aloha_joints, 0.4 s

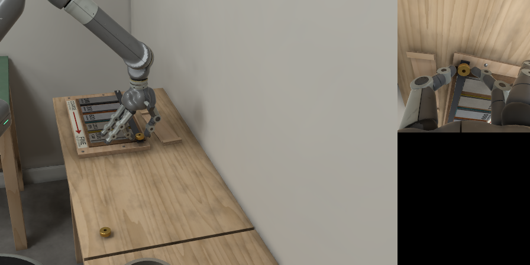R joints -49 38 -30 100 10 56 140, 564 244 57, 0 0 -100, -84 -54 0, 34, tips 0 -30 176, 30 124 158, 0 28 179, -30 121 160. Torso joints 751. Base. Camera 871 -1307 911, -6 88 -47, 100 9 4
[-0.849, 0.669, -0.524, 1.746, 0.167, 0.984, 2.436, 0.22, 0.000, -0.030, 0.176, 0.030, 0.124, 0.158, 0.000, 0.028, 0.179, -0.030, 0.121, 0.160, 0.751, 0.000, 0.000, 0.000]

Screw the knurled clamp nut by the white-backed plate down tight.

[-0.684, 0.625, -0.301, 1.745, -0.010, 0.943, 1.697, 0.23, 0.000, -0.030, 0.176, 0.030, 0.124, 0.158, 0.000, 0.028, 0.179, -0.030, 0.125, 0.157, 0.751, 0.000, 0.000, 0.000]
